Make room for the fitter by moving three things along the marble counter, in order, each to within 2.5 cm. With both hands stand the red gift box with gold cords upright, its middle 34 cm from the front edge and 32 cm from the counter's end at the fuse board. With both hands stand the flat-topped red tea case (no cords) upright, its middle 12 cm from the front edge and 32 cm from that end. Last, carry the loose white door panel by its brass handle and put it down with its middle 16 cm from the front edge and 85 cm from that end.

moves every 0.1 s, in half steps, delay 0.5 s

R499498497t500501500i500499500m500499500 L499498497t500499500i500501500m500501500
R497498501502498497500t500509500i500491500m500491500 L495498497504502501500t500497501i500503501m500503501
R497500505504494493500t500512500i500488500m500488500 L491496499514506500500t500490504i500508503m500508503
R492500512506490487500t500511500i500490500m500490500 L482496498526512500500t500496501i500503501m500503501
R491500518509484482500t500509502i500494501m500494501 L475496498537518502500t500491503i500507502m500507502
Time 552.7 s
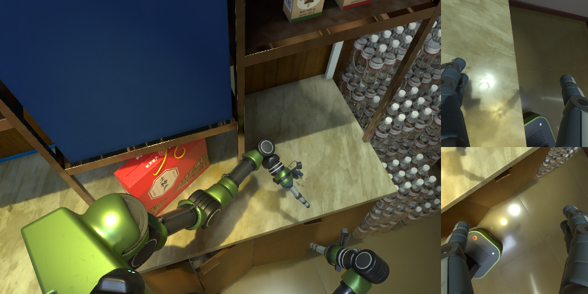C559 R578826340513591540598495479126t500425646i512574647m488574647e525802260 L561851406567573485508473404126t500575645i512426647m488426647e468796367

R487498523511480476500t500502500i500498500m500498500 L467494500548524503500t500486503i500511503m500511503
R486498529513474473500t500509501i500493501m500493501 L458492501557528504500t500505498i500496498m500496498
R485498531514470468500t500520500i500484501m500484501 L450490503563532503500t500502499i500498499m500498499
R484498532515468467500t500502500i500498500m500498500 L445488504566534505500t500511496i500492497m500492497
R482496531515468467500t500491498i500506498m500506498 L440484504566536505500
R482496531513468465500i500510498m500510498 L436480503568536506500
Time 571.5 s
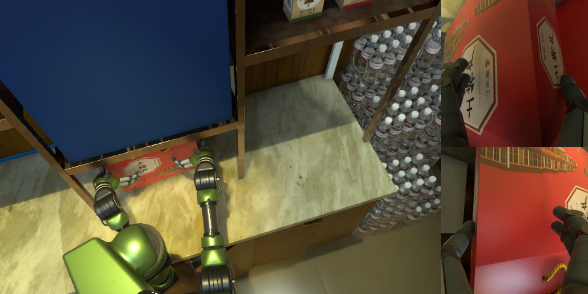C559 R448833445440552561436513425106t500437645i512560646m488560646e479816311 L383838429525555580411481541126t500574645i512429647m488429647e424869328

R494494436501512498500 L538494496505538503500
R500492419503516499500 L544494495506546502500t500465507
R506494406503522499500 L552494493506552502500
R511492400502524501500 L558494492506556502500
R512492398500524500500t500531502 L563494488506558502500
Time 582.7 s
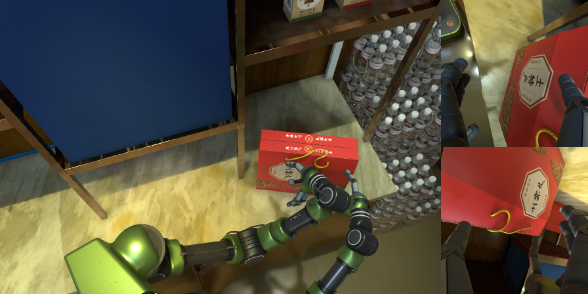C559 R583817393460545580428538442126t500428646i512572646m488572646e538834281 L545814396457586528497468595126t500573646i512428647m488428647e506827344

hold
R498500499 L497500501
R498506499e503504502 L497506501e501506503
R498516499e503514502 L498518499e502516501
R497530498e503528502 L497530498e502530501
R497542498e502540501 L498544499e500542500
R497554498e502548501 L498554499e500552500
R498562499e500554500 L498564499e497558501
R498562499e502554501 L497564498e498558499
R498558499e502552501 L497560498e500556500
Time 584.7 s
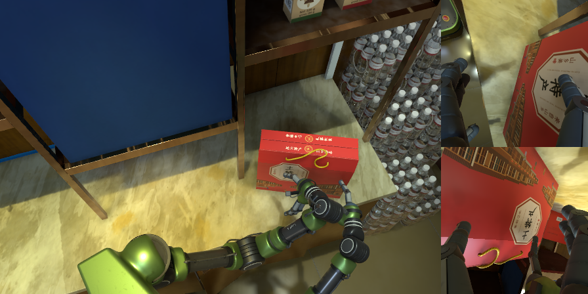C559 R583842393460545580428537442126t500428646i512572646m488572646e537856280 L545839396457586528497467594126t500573646i512428647m488428647e505850344

R498554499e502552501 L497554498e502554501
R498554499e502552501 L498554499e500554500
R498552499e503550502 L498554499e502552501
R498552499e503550502 L498552499e502552501
R498552499e503550502 L498552499e502552501
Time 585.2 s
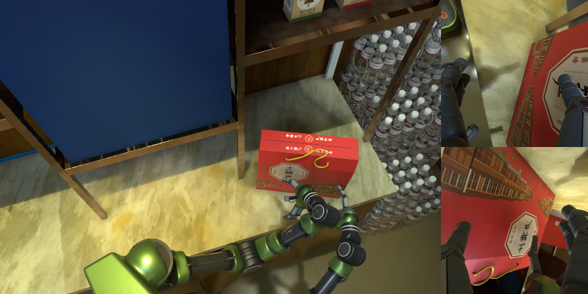C559 R583853393460545580428537442126t500428646i512572646m488572646e538867280 L545851396457586528497467594126t500573646i512428647m488428647e505861344

R498548499e503550502 L498548499e503550502
R499538497e505546503 L498540499e506546502
R499526497e505534503 L498526499e506532502
hold
R497504498
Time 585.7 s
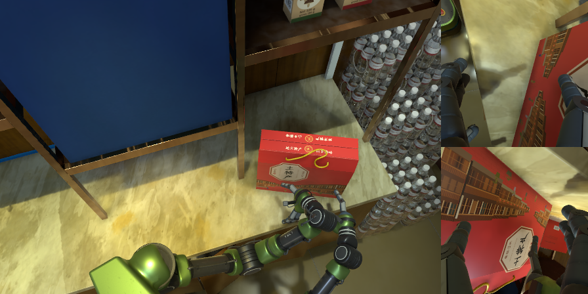C559 R583864393460545580428537442126t500428646i512572646m488572646e538878280 L545862396457586528497467594126t500573646i512428647m488428647e505872344

hold
hold
hold
R499500502 L498502499
R501502513500502500500 L499502509499500502500
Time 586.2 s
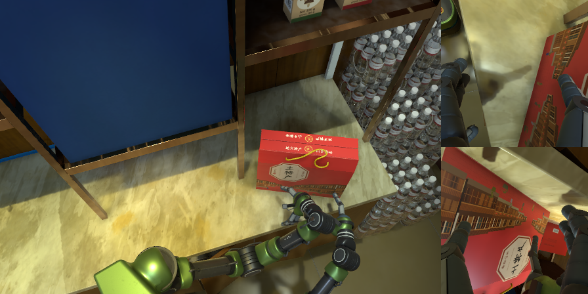C559 R583871393460545580427537442126t500428646i512572646m488572646e538887281 L545868396457586528497467594126t500573646i512428647m488428647e506881344

R501500524503506499500 L499504521498502503500
R502502533503508499500 L497504529498502506500
R503504540504508498500 L497504534497502508500
R505502544504508498500 L499502535497504505500
R504500548503510499500 L501500539496506502500
R503498554500510500500 L502498544497508501500
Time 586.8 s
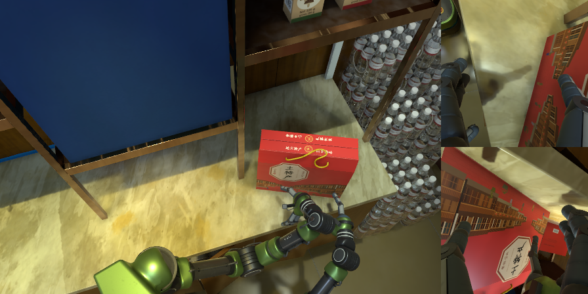C559 R583871394460545580427538443126t500428646i512572646m488572646e538887282 L545869397457586528497468595126t500573646i512428647m488428647e506881345

R503498562499512502500 L502500552496510499500t500503499
R504498567497512501500t500499499 L502500556496510499500t500505498
R504498567497512501500 L502500556494510498500t500506498
R505498565497512501500t500499499 L501496553496510499500t500506498
R503496564497514501500 L501496553496512499500
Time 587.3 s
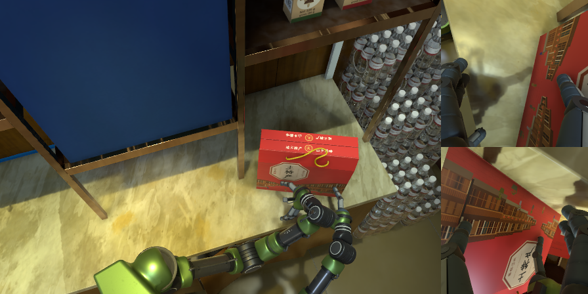C559 R585872402465543583424539448126t500428646i512572646m488572646e537883286 L545869403454585528501470595123t500569647i512428647m488428647e506879349

R500496562497514501500 L499496557496512499500t500505498
R496496557497514501500t500499500 L496494562496512499500t500505498
R490498548499512502500 L492494564496512499500
R485498541500512500500 L488494566496510499500
R481498533500512500500 L488496566497510498500
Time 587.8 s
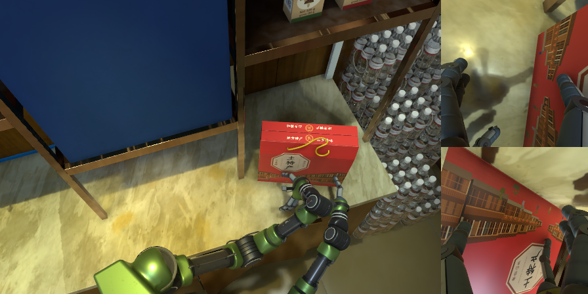C559 R586872415471544585420538453126t500428645i512572646m488572646e537875292 L546869413456586528507472596125t500571646i512428647m488428647e505877353

R480496527497512501500 L488496566497510498500t500505498
R481496526497512501500 L491496566497510498500
R481496526499512502500 L493496565498510499500
R482498527499510502500t500501500 L494498568497510501500
R482498527499510502500 L497498567497510501500
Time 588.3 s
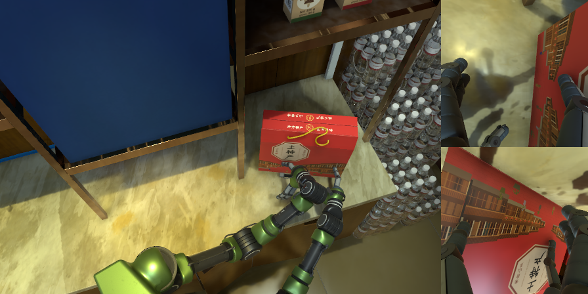C559 R585871427479545587415537461126t500427645i512572646m488572646e534865300 L545868427458587528515476596126t500572646i512428647m488428647e503873362

R482496527499510502500 L499496567496508499500t500506497
R485496526500512500500 L501496565497508498500
R487496523500510500500 L503496557497508498500
R488496518500508500500 L503498547498508499500t500508497
L502498530
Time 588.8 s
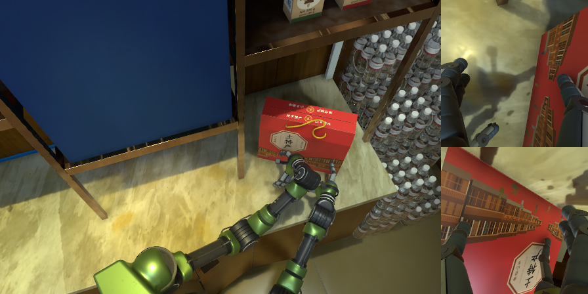C559 R582871432486546588412535467126t500427645i512572646m488572646e531862303 L544868439461587529521478595126t500572646i512428647m488428647e501871367

R496498502
Lt500508497
hold
hold
hold
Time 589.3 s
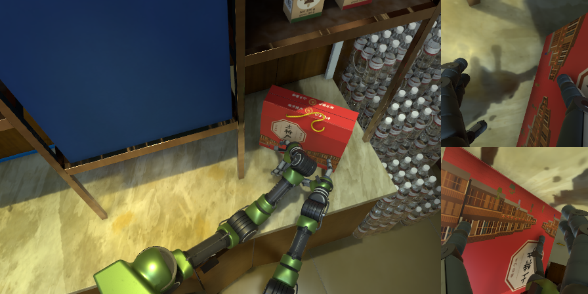C559 R580871438491546588410535473126t500428645i512572646m488572646e528856307 L544867452463588528526481595125t500571646i512428647m488428647e500864374

L501496496
Lt500503499
R498496492
R497496491 Lt500501500
Lt500499500
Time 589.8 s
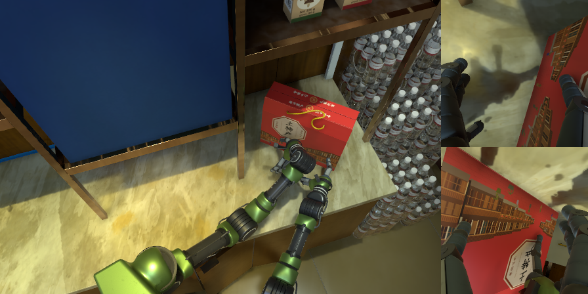C559 R579871439492546588410535474126t500428645i512572646m488572646e528854308 L544868454463588529527481594126t500574645i512428647m488428647e500863375

hold
Lt500497501
R499496494 Lt500497501
Lt500497501
R492498497499500502500 L496498495
